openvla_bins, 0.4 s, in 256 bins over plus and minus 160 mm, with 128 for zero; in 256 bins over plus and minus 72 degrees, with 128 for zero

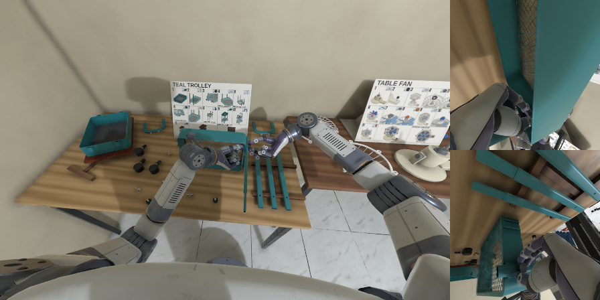R 110 -16 623, -99 -9 7, -6 96 28, 15, tips 14 30 124, 24 58 125, 6 61 125, -10 43 56, -22 41 51. L 66 -5 618, 89 -38 25, -1 -57 -82, 0, tips 18 -40 124, 21 -52 125, 7 -45 63, -10 -43 55, -22 -42 50. Base. Head 5 49. Camera 619, 0 -65 -76

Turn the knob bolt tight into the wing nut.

128 128 128 79 124 132 2 128 128 128 128 128 128 128 128 128 128 128 128 128 128 128 128 128 128 128 128 128 0 128 123 125 129 134 124 128 128 128 128 128 128 128 128 128 128 128 128 128 128
